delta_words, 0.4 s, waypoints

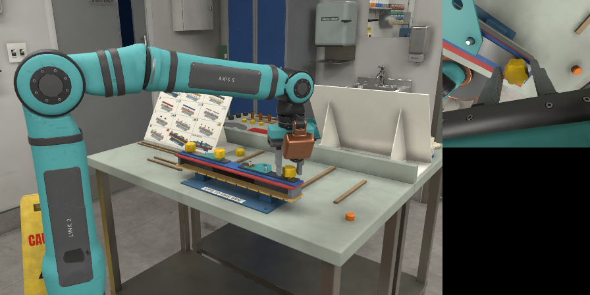R 170 369 968, -1 100 0, 100 1 7, 44. Base. Camera 477, -1 30 96, 100 3 0

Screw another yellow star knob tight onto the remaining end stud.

R right 0 ccw 61 B500500500
